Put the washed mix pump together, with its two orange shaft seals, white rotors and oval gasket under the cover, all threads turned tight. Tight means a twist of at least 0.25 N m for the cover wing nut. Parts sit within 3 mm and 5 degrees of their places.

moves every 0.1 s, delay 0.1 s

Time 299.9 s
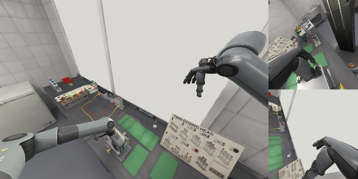C534 R573561345500600500503500600096t517487622i529606623m506607625r482607621e622562262 L473675325499600500408499540011t525473625i525436625m506456575r487460566e396587282

Lt486494498i500507498
Lt485493497
Lt485493497i499508498
L500499501500497500500t484496497i500505498
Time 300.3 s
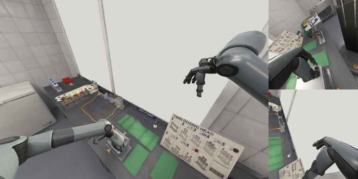C534 R573560345501600501503499600096t517487622i529606623m506607625r482607621e623562263 L474675325500600501405500532010t521472624i525435625m506456575r487460566e396587281

L499499501500484500500
L499498502500472500500t485496497e486493487
L498495503500467500500t487497497
L499490504501467500500i500503499
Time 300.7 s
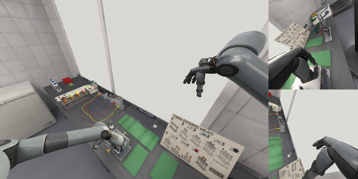C533 R573560345501600501503499600096t517487622i529606623m506607625r482607621e623562264 L473675325499600499400499497009t511472623i525437624m506456575r487460566e390585276

L501486503501469500500t495498498
L502484500501475499500t500498499i500499500
L501483499501485499500t507502502i500496501
L501484501500492500500t510503502
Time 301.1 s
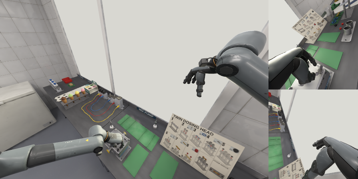C534 R573560345500600500503500600096t517487622i529606623m506607625r482607621e623562263 L473669326500600500407500463006t507470621i525438624m506456575r487460566e386585268

L504489508500493500500i500497501
L509494517500490500500t505501501
L516498526500486500500
L522501531500484500500
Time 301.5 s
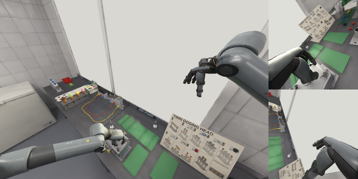C534 R573560345501600501503499600096t517487622i529606623m506607625r482607621e623562263 L476665331500600500413500451011t516473623i525435625m506456575r487460566e386587268

L524504529500484500500
L521506524501487500500
L514509516501492500500
L508510508501496500500
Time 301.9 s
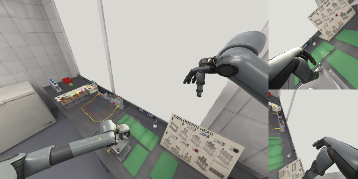C534 R573560345500600500503500600096t517487622i529606623m506607625r482607621e623562263 L485667342501600500425500434011t517473624i525434625m506456575r487460566e396598272

L503506503
L501502500
L500500499500500500500
L500500499
L500502499t500499500i500501500
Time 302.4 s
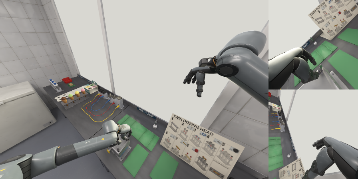C534 R573560345501600500503499600096t517487622i529606623m506607625r482607621e623562263 L486669344501600500427500432011t517473624i525434625m506456575r487460566e399602273

L500507499500501500500t500493499i499506499m500500499
L500512498t500499500i500501500m500500499
L500515498500498500500t501496499i500504499
L501513499500502501500t501488497i499512496m500500498r500500498
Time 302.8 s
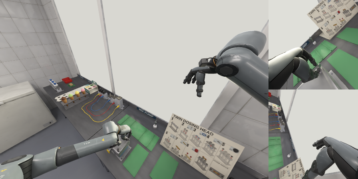C534 R573560345500600500503500600096t517487622i529606623m506607625r482607621e623562263 L486673343500600500426500432006t517470623i525438625m506456574r487460566e400604272

L501507500500516501500t500499500i500501500m500500501r500500501
L501502500500528500500t500496499i500505499m500500499r500500499
L500502500499533499500t500493498i500506498m500500497r500500497
L500502500499534500500t498493498r500500497
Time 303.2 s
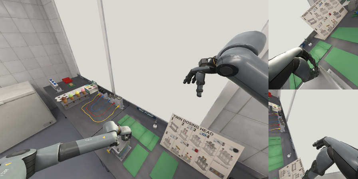C534 R573560345501600501503499600096t517487622i529606623m506607625r482607621e623562263 L487675344500600501411500454004t520468623i525439624m506456574r487460566e401594282

L501502499499534500500t495494498i500507498m500500497r500500497
L501502498499532500500t494493498m500500497r500500497
L501502496499524500500t492491498i499510497m500500497
L500502496499517500500t491490497i499511496m500500497r500500497
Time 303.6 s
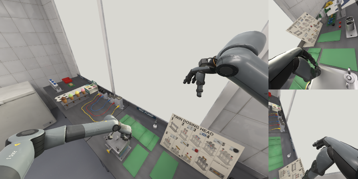C534 R573560345500600500503500600096t517487622i529606623m506607625r482607621e623562263 L487675344500600501400500492006t527469623i525438625m506456570r487460562e404588289

L499500499500496500500m500500497
Lm500500497r500499497
Li499510497m500500497
hold
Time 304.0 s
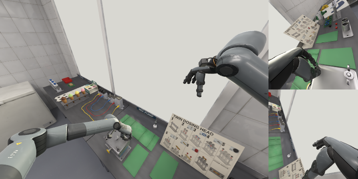C534 R573560345500600501503499600096t517487622i529606623m506607625r482607621e623562263 L487675345500600501400500494005t526468623i525438624m506456565r487459558e405588290

L500500500m500499499r500499499
L499500500500498500500t494492498i499509497
L498500500500484500500t494501500i500499500m500500503r500500502
L498499500499472500500t493517501i502484501m500502507r500501505
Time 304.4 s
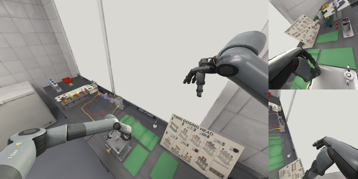C534 R573560345500600500503500600096t517487622i529606623m506607625r482607621e623562263 L487675344500600501400500492006t526469623i525438624m506455564r487458557e404588289

L498496500499467500500t491524501i502476501m500500508r500501505
L500492500500467500500t493523500i502479500m500500506r500501506
L500489499501470500500t497512499i501490499m500500505r500501505
L500484499501476500500m500500503
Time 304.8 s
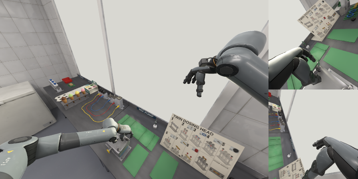C534 R573560345500600500503500600096t517487622i529606623m506607625r482607621e623562263 L486673344499600499414499449037t517489624i527417626m506456572r487459563e400592282

L498477499501487500500r500500502
L492470498
L480464493
L471462487
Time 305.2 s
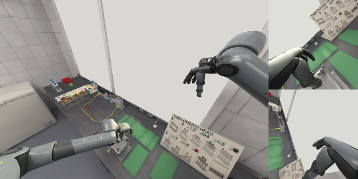C534 R573560345500600500503500600096t517487622i529606623m506607625r482607621e623562263 L484662343500600500427500431043t517494623i527414625m506456575r487460567e393592274

L464465479
L461468474
L465472475
L472476480
